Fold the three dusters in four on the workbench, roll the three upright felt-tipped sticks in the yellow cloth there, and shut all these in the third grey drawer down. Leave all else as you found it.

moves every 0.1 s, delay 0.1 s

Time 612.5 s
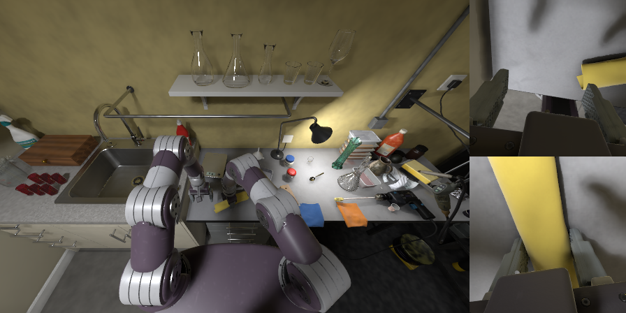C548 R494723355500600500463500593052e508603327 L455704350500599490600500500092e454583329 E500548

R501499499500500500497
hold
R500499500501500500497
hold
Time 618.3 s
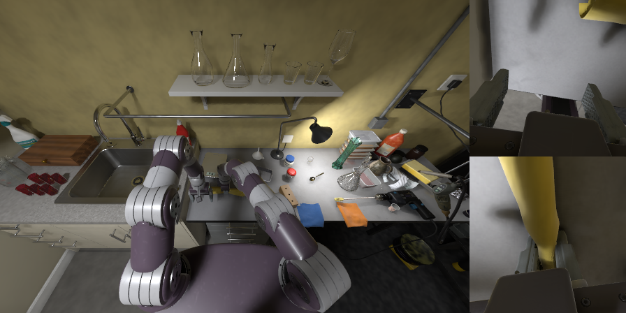C548 R487722374500600500502500600021e509617329 L455704350500599490600500500092e454583329 E500548

R501499500
hold
hold
R501499499501500500519
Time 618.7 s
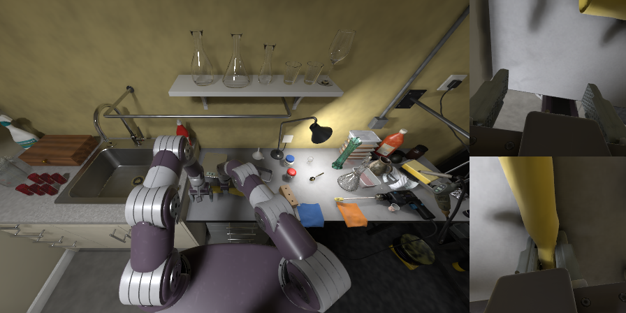C548 R487723375500600500503500600021e509618329 L455704350500599490600500500092e454583329 E500548

hold
R500499499500500500500
hold
R501499499500500500520
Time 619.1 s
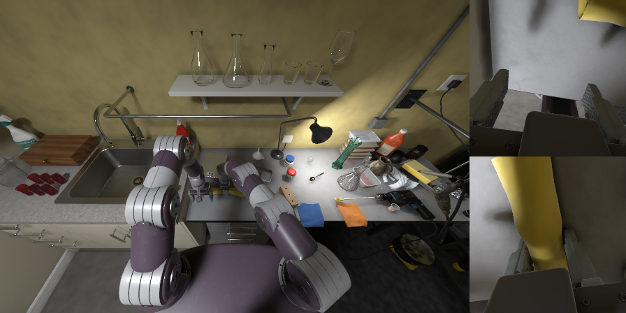C548 R487723375500600500503500600040e509617329 L455704350500599490600500500092e454583329 E500548

hold
R501498499500500500516
hold
R501497499
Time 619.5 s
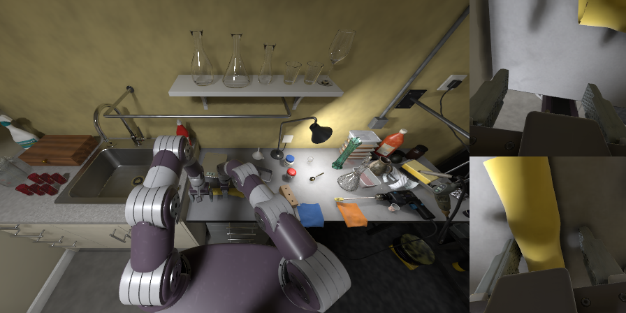C548 R487722375500600500503500600076e509618329 L455704350500599490600500500092e454583329 E500548

R501496498
R501494498
R501490499
R502486499500500500504
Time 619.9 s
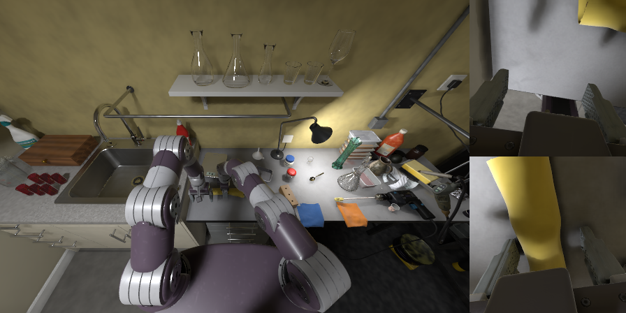C548 R487721375500600500503500600076e509616329 L455704350500599490600500500092e454583329 E500548

R504483499
R506482498500500500503
R509486497
R512491496500499500506
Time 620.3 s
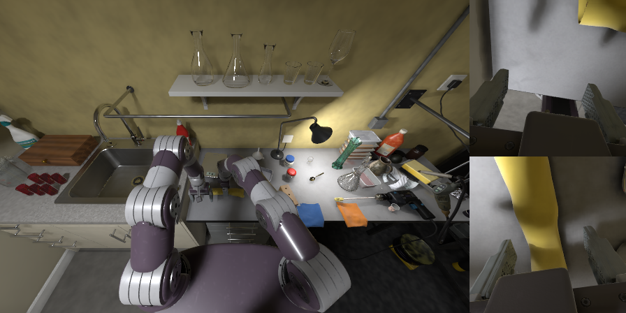C548 R488715375500600500503500600083e510608329 L455704350500599489600500500092e454583329 E500548

R517491496500498500500
R521490495500498500504
R525493494
R528496493499499500500
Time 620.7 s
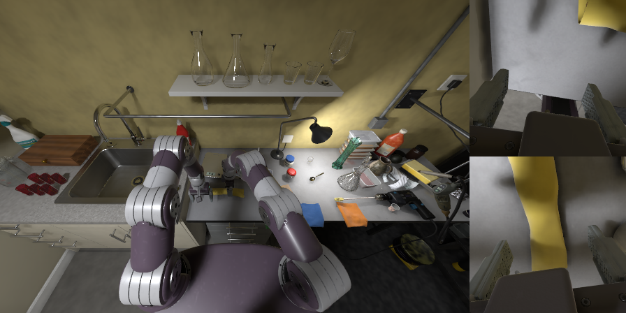C548 R495711373500600501501499600093e513601330 L455704350500599489600500500092e454583329 E500548

R530498493
R530499493
R530499493
R530500492
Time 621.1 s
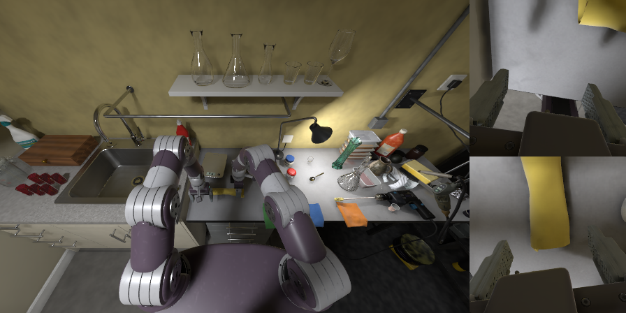C548 R507710370500600500500500600093e520596332 L455704350500599489600500500092e454583329 E500548

R530502493
R529503493
R526504493
R523506494
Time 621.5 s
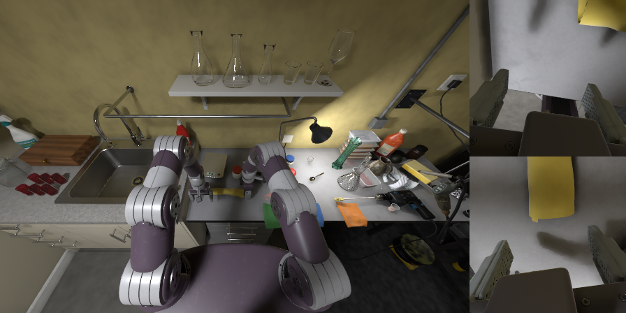C548 R520711368500600500500500600093e528593333 L455704350500599490600500500092e454583329 E500548

R518506496
R513504497
R507501498
R502500498
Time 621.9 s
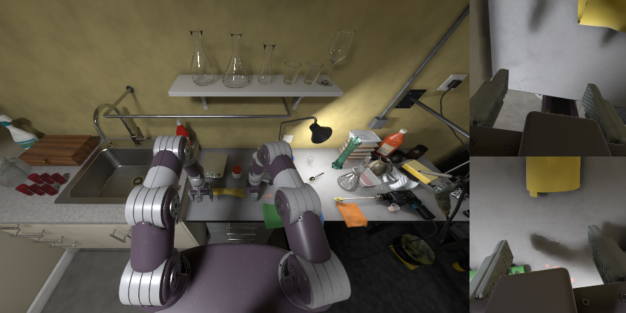C548 R528714366500600500500500600093e533594334 L455704350500599490600500500092e454583329 E500548

hold
hold
L504499503
L509500507501500500500
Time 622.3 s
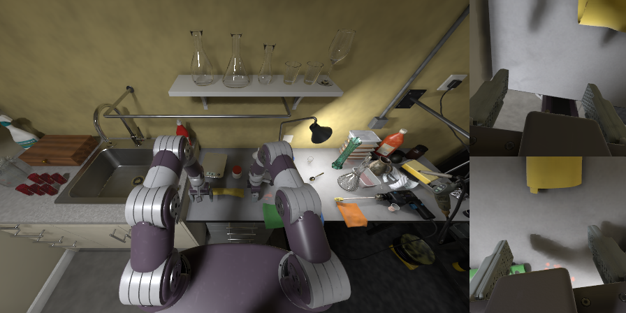C548 R529714366500600500500500600093e533594334 L455704350500599490600500500092e454583329 E500548

L514501511502499500500
L517501515502499500500
L521502518503500500500
L523503518503500500500
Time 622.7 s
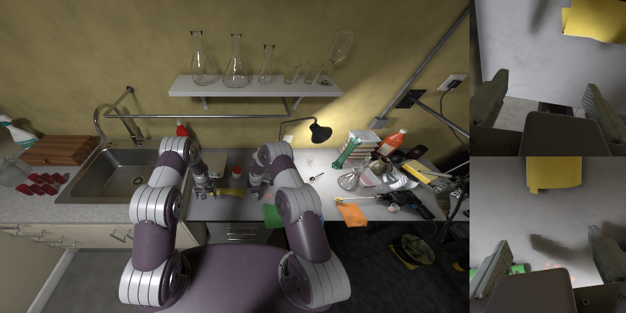C548 R529714366500600500500500600093e533594334 L461705355500600491600500501092e458585330 E500548

L523503519503499500500
L523504519503499500500
L524505518503499500500
L525505519503499499500
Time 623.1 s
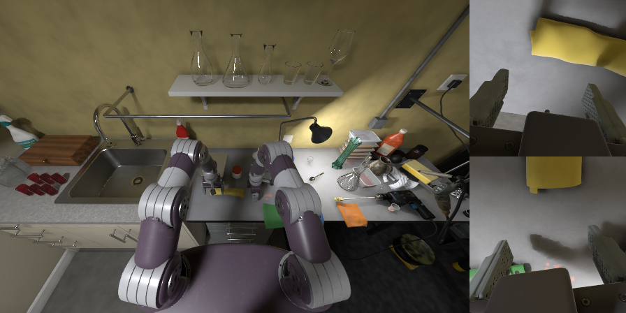C548 R529714366500600500500500600093e533594334 L471707363500600495600500502092e464589331 E500548

L525506518503498499500
L524507518503498500500
L520509514502498500500
L517510512
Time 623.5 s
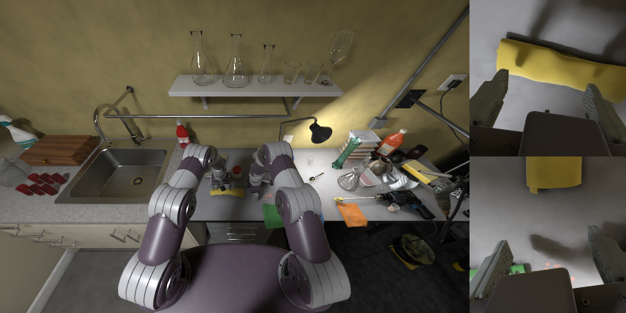C548 R529714366500600500500500600093e533594334 L481710372500600499600501504092e471596332 E500548

L511510508
L507509505
hold
hold
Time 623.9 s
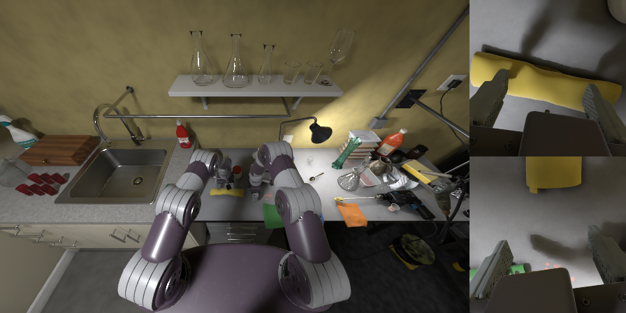C548 R529714365500600500500500600093e533594334 L487715376500600499600500506092e474604333 E500548

L500499499
hold
L500500499
L499502498
L499504496
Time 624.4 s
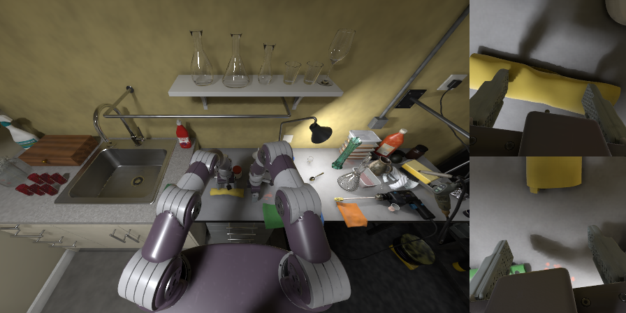C548 R529714365500600500500500600093e533594334 L487715376500600500600500505092e474604333 E500548

L500506496
L500506496
L500504497
L500503498
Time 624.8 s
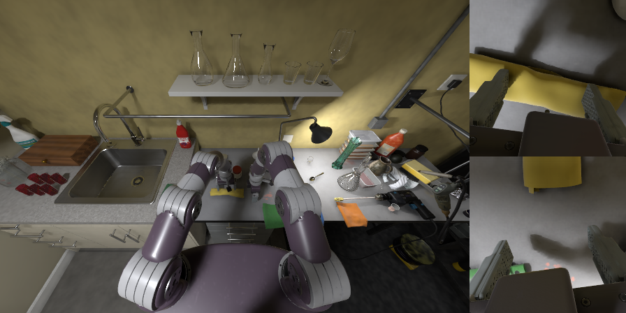C548 R529714365500600500500500600093e533594334 L487718375500600500600500506092e474606333 E500548

hold
hold
hold
L500501496
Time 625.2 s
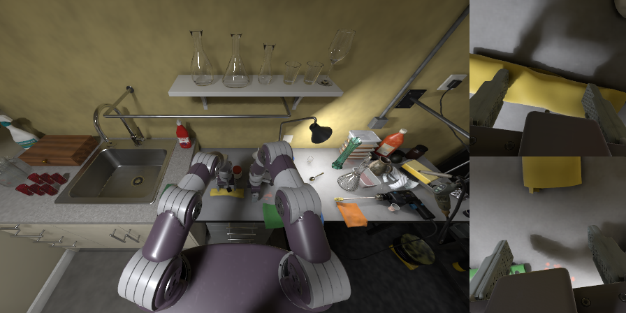C548 R529714366500600500500500600093e533594334 L487718375500600500600500506092e474607333 E500548

L500501493
L500501491
L500501491
L500501490500500499500
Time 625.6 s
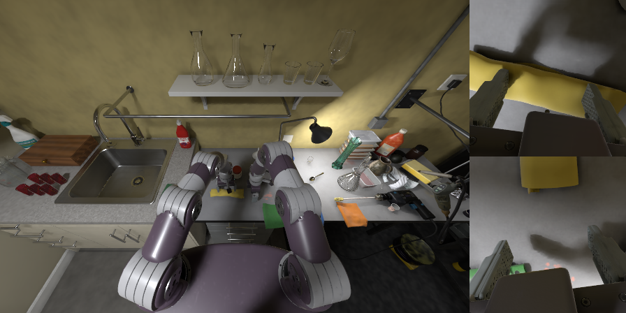C548 R529714366500600500500500600093e533594334 L487718373499600500600501505092e475605333 E500548

L500502490
L500502490
L500501491
L500501491
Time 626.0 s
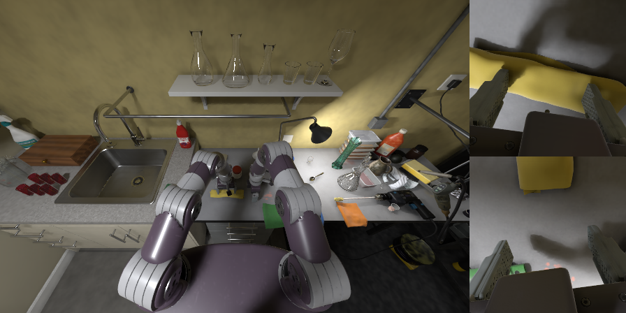C548 R529714366500600500500500600093e533594334 L487719370499600500600500506092e475603332 E500548

L500501492
L500501494
hold
L499501498
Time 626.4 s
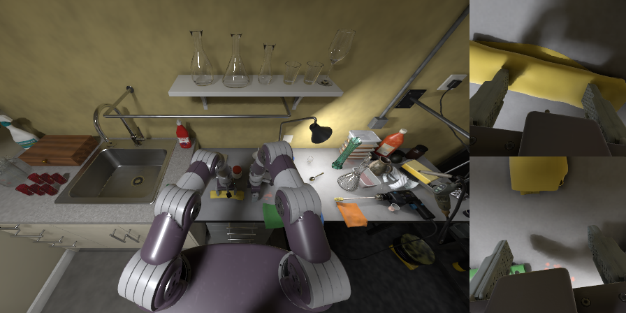C548 R529714366500600500500500600093e533594334 L487718367500600500600499506092e475602332 E500548

hold
hold
hold
hold
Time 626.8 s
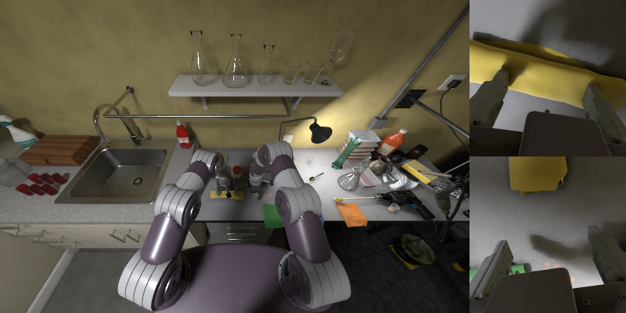C548 R529714366500600500500500600093e533594334 L487719367501600500600499506092e475602332 E500548

hold
hold
hold
hold
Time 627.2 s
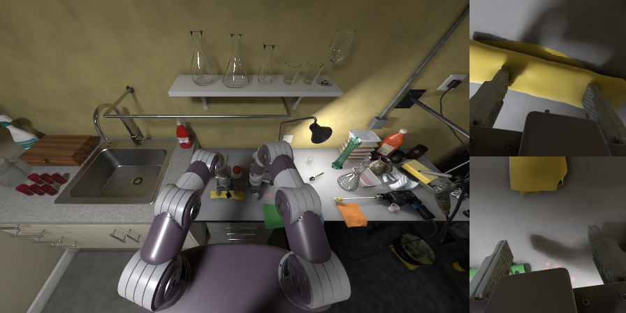C548 R529714366500600500500500600093e533594334 L487719367501600500600499506092e475602332 E500548

hold
hold
hold
hold
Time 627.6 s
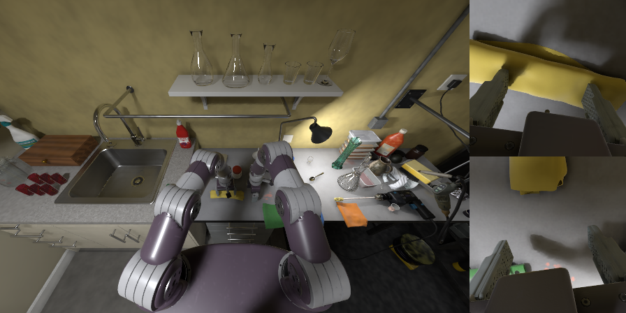C548 R529714366500600500500500600093e533594334 L487719367501600500600499506092e475602332 E500548

hold
hold
hold
hold
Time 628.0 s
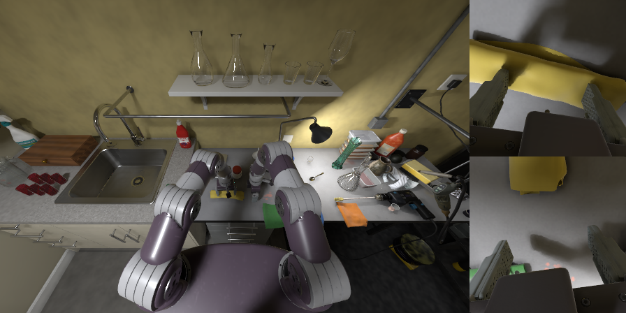C548 R529714366500600500500500600093e533594334 L487719367501600500600499506092e475602332 E500548

hold
hold
hold
hold
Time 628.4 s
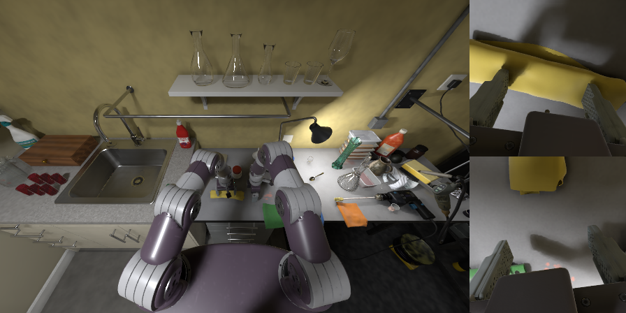C548 R529714366500600500500500600093e533594334 L487719367501600500600499506092e475602332 E500548

hold
hold
hold
hold
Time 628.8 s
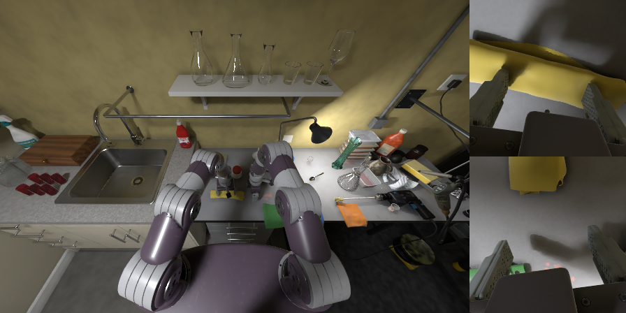C548 R529714366500600500500500600093e533594334 L487719367501600500600499506092e475602332 E500548

L500500498
L500497498
L500493499
L500493503
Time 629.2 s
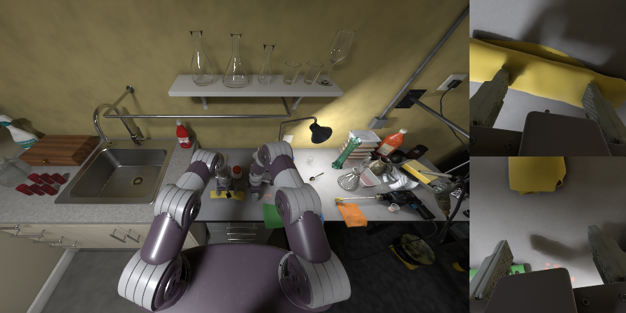C548 R529714366500600500500500600093e533594334 L487718367501600500600499506092e475601331 E500548

L500496506
L499498508
L499500508
L500504505
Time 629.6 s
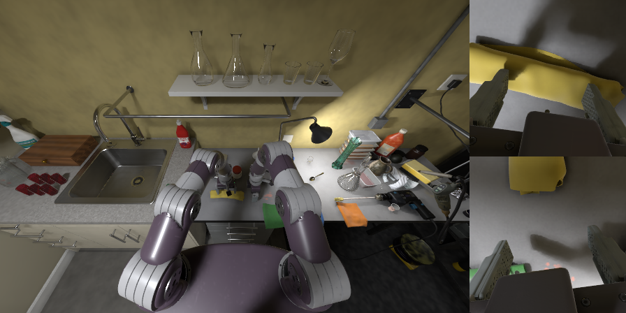C548 R529714366500600500500500600093e533594334 L487716369500600500600500505092e475601332 E500548

L500506502
L500504499
L500502498
L500501495
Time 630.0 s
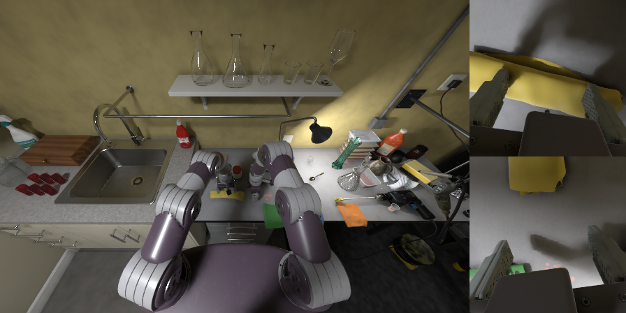C548 R529714365500600500500500600093e533594334 L487718371500600500600500505092e475604332 E500548

L500501492
L500501491
L500501489
L500502489
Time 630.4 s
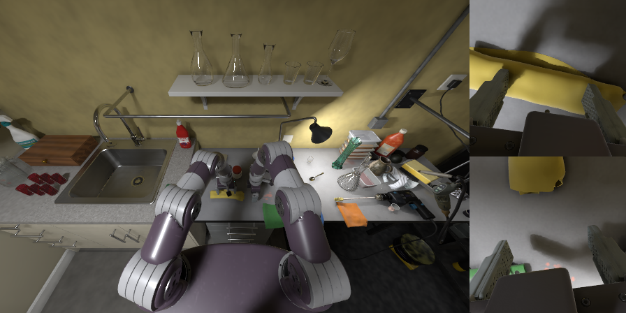C548 R529714366500600500500500600093e533594334 L487718369500600500600500505092e475603332 E500548

L500502489
L500501490
L500501490
L500501490
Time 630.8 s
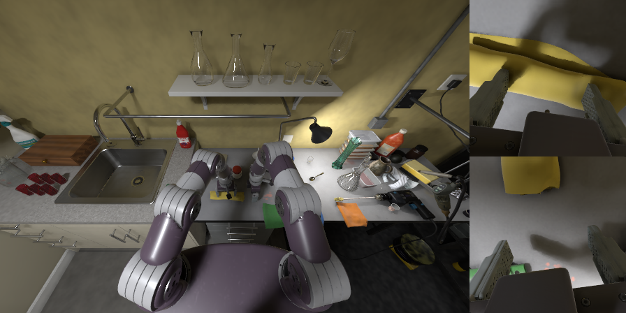C548 R529714366500600500500500600093e533594334 L487719365500600500600500506092e476601331 E500548

L500501491
L499501493
hold
hold
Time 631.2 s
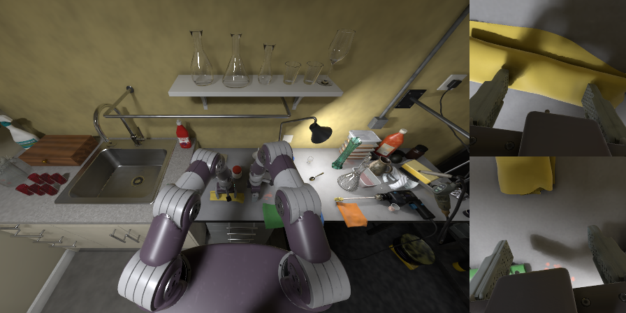C548 R529714366500600500500500600093e533594334 L487719362501600500600499505092e476600331 E500548

hold
L499497499
L499493499
L500493502
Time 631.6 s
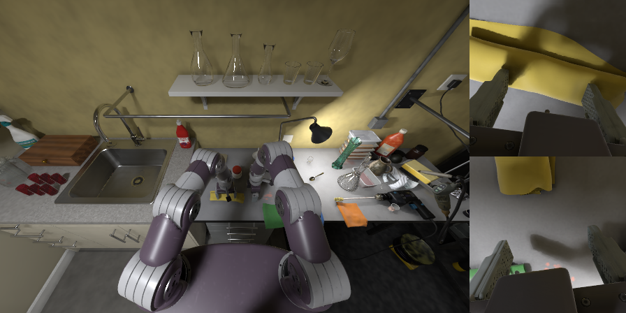C548 R529714366500600500500500600093e533594334 L487718362501600500600499505092e476599330 E500548

L500495506500501500500
L499498509
L499500510500501500500
L500504506
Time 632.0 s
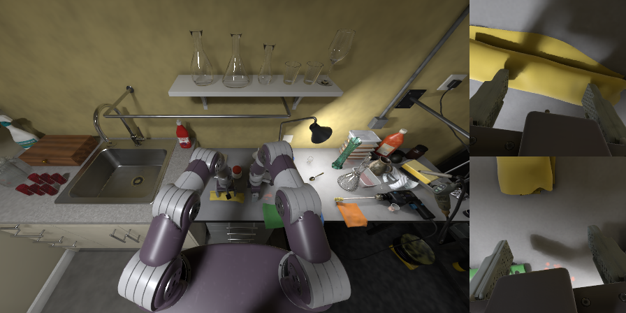C548 R529714366500600500500500600093e533594334 L487716364501600500600499505092e475599331 E500548

L500507501
L500505499
L500502498
L500502494
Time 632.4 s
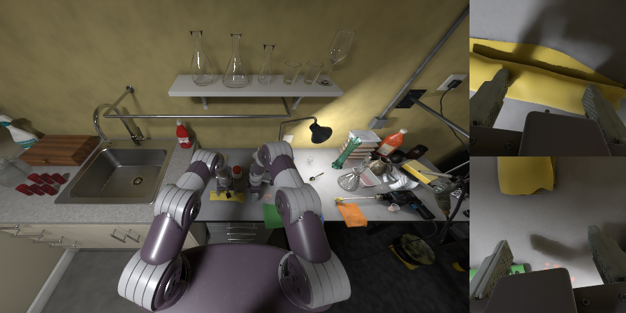C548 R529714366500600500500500600093e533594334 L487718366500600500600500504092e475602331 E500548

L500501491500500500500
L500502490
L500502490
L500501490
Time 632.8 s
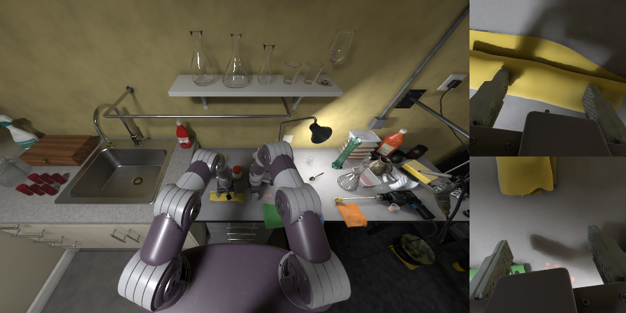C548 R529714366500600500500500600093e533594334 L487718364499600500600501504092e476601331 E500548

L500501490
L500501490
L500501490
L500501490
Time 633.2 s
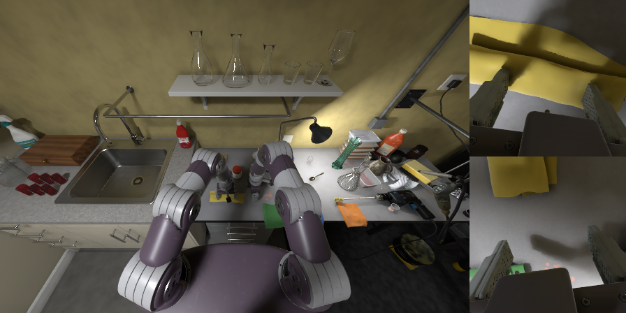C548 R529714366500600500500500600093e533594334 L487718360500600500600500504092e476599330 E500548

L500501491
L500500494
hold
L499500498
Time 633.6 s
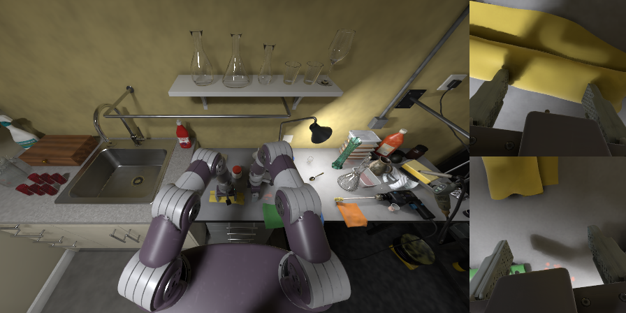C548 R529714366500600500500500600093e533594334 L487719358501600500600499504092e477598329 E500548

hold
hold
L500496499
L500493500500501500500
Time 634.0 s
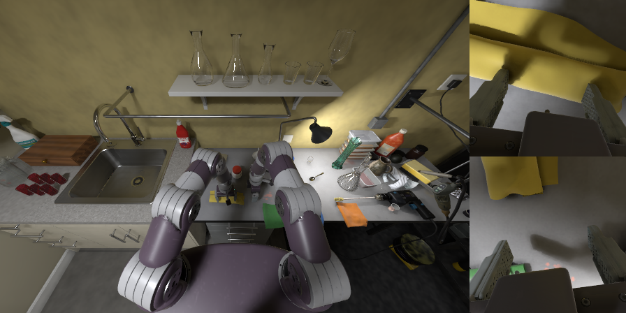C548 R529714366500600500500500600093e533594334 L487719357501600500600499504092e477598329 E500548

L500493504500507500500
L499495509500512501500
L499498512500515501500
L500501512500514500500
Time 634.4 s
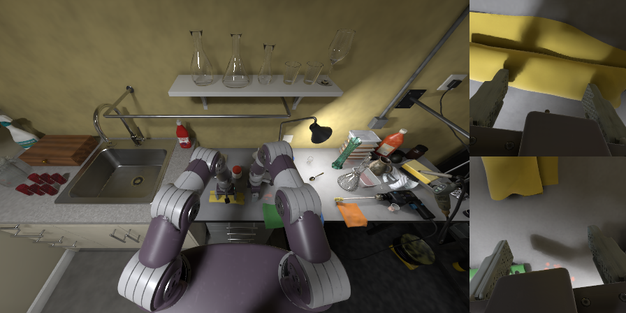C548 R529714366500600500500500600093e533594334 L487716360500600500600500494092e476597329 E500548

L500504509501509500500
L499506503
L500504499
L500502497
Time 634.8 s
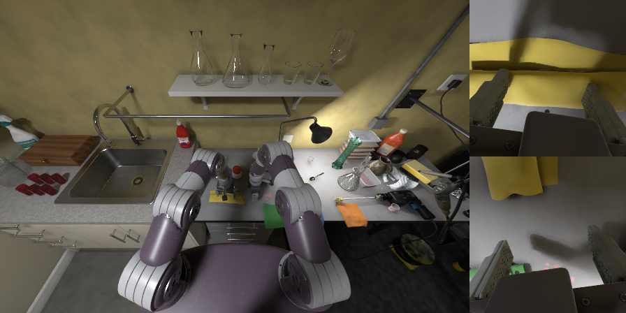C548 R529714365500600500500500600093e533594334 L487718363500600500598500480092e476600330 E500548

L500502494500499499500
L500502492500498499500
L499502490499497500500
L500502490
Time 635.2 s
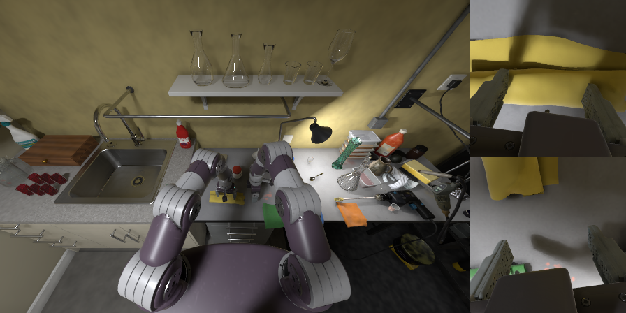C548 R529714366500600500500500600093e533594334 L487718362500600501598501481092e476600330 E500548

L500501491500498499500
L500501491500498499500
L500501490500498499500
L500501490500497499500
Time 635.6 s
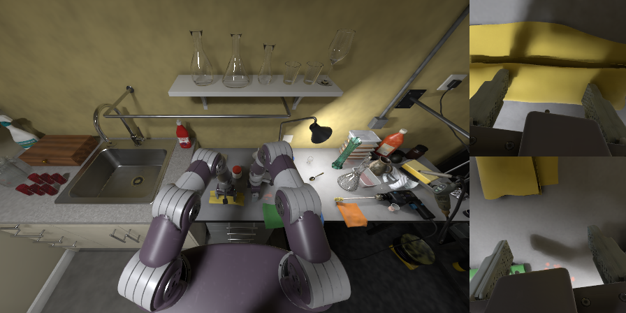C548 R529714366500600500500500600093e533594334 L487718359499600500599501484092e477598329 E500548

L500501490
L500501490499498500500
hold
L500501497500499499500
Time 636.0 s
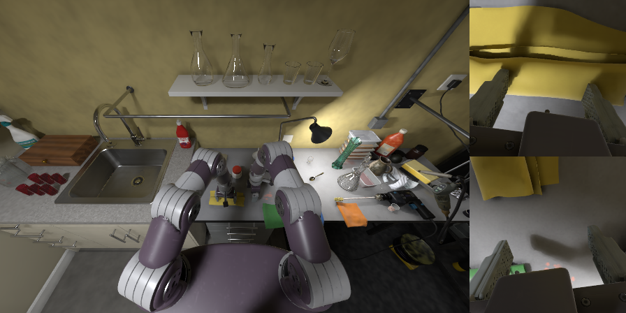C548 R529714366500600500500500600093e533594334 L487718355499600500599501487092e477597329 E500548

hold
hold
hold
hold
